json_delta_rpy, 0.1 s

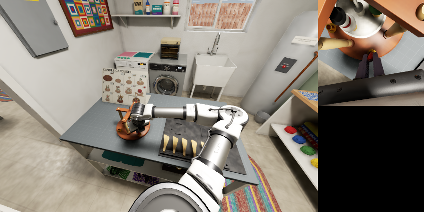R 613 227 893, 20 21 -96, 71 -70 0, 11. Base. Camera 252 18 1443, 73 16 -66, 21 -98 0

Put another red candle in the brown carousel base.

{"arm": {"position": {"x": 0.1, "y": 0.0, "z": 0.4}, "rotation": {"roll": 0.0, "pitch": 0.0, "yaw": -0.2}, "grip": 0.25}}
